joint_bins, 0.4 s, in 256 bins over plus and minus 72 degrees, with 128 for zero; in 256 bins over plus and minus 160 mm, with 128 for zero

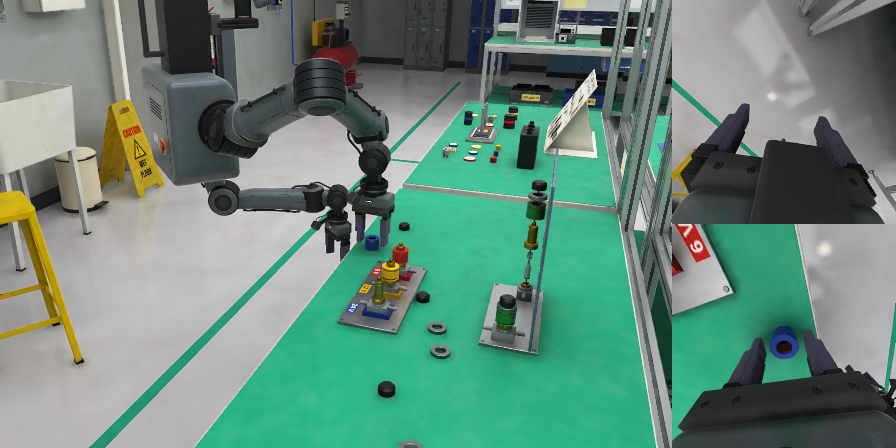R joints -18 119 4 131 -60 11 104, 333 -398 828, 0 0 -100, -59 81 0, 54. L joints 12 -6 -24 82 -7 -95 31, 461 41 564, 0 0 -100, 0 -100 0, 94. Torso joints 253. Base. Camera -407 -1630 1468, 42 82 -39, 89 -46 0

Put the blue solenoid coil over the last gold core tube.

126 128 128 128 129 127 128 66 128 128 128 128 128 128 128 255 128 128 128 128
